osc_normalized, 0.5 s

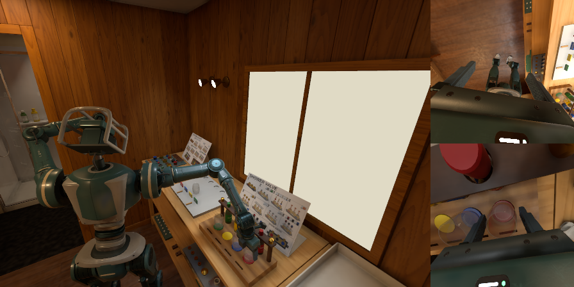R -170 -661 84, 8 -15 -98, -90 -43 0, 70. L 400 116 435, 0 0 -100, 0 -100 0, 110. Base. Camera -834 -391 893, 93 -15 -34, -16 -99 0

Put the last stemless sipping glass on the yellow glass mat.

[0.219, 0.117, 0.546, 0.000, 0.000, 0.000, -0.27, 0.000, 0.000, 0.000, 0.000, 0.000, 0.000, -1.00, 0.000, 0.000, 0.000]
